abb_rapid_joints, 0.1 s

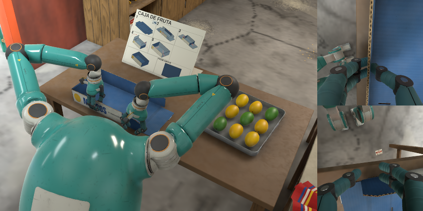R joints 138 64 -82 143 101 -67 34, 319 -41 855, 6 23 -97, 25 94 23, 33, tips 0 -25 145, 12 24 147, -12 24 146. L joints 131 77 -86 127 -75 82 62, 416 165 840, 0 -1 -100, 97 -26 0, 0, tips 0 7 144, 12 -6 146, -12 -6 146. Torso joints 308. Base. Camera -627 -400 1839, 74 19 -64, 29 -96 5
T_ROB_R: MoveAbsJ [138.0,63.9,-82.4,142.6,101.2,-67.1,33.7], vmax, fine, tool0;
T_ROB_R: g_MoveTo 32.6;
T_ROB_R: Set_thumb [0.0,-25.5,145.5];
T_ROB_R: Set_index [11.5,24.4,146.7];
T_ROB_R: Set_middle [-11.5,24.2,146.5];
T_ROB_L: MoveAbsJ [130.9,77.2,-85.9,127.4,-74.9,82.3,62.4], vmax, fine, tool0;
T_ROB_L: g_MoveTo 0.0;
T_ROB_L: Set_thumb [0.0,6.9,144.4];
T_ROB_L: Set_index [11.5,-6.2,146.5];
T_ROB_L: Set_middle [-11.5,-6.4,145.6];
Set_torso [308.4];
Set_base [0.0,0.0,0.0];

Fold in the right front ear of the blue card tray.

T_ROB_R: MoveAbsJ [137.3,63.7,-82.8,142.9,100.0,-66.8,34.2], vmax, fine, tool0;
T_ROB_R: g_MoveTo 32.8;
T_ROB_R: Set_thumb [0.0,-26.0,145.4];
T_ROB_R: Set_index [11.5,24.5,146.7];
T_ROB_R: Set_middle [-11.5,24.4,146.5];
T_ROB_L: MoveAbsJ [130.4,76.9,-86.4,127.4,-75.5,81.9,62.7], vmax, fine, tool0;
T_ROB_L: Set_thumb [0.0,-23.2,123.3];
T_ROB_L: Set_index [11.5,20.6,130.8];
T_ROB_L: Set_middle [-11.5,16.3,132.1];
Set_base [0.0,0.1,0.0];
